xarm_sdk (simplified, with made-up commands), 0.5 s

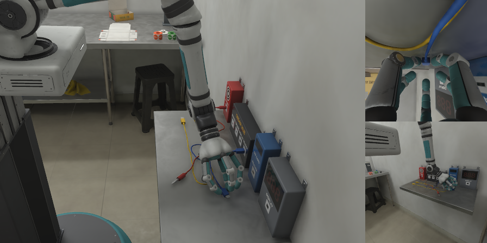R 598 -150 830, 26 -70 -66, 74 -30 61, 43, tips 0 -28 146, 28 -8 146, 18 25 146, -18 25 147, -29 -9 147. Camera 398 -819 1511, 8 83 -55, 100 -6 4
arm.set_servo_cartesian([598.3, -150.0, 829.6, 137.6, 26.0, 46.0])
arm.set_gripper_position(234)
arm.move_thumb(0.0, -28.4, 146.1)
arm.move_index(27.5, -8.4, 146.1)
arm.move_middle(17.7, 24.6, 146.4)
arm.move_ring(-18.0, 24.6, 146.8)
arm.move_little(-29.0, -9.3, 146.5)

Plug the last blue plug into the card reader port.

arm.set_servo_cartesian([598.8, -150.9, 825.0, 137.7, 26.0, 46.2])
arm.set_gripper_position(142)
arm.move_thumb(0.0, -19.2, 146.6)
arm.move_index(18.6, -6.2, 146.7)
arm.move_middle(11.7, 16.0, 146.4)
arm.move_ring(-11.6, 15.8, 146.8)
arm.move_little(-19.2, -6.7, 146.6)
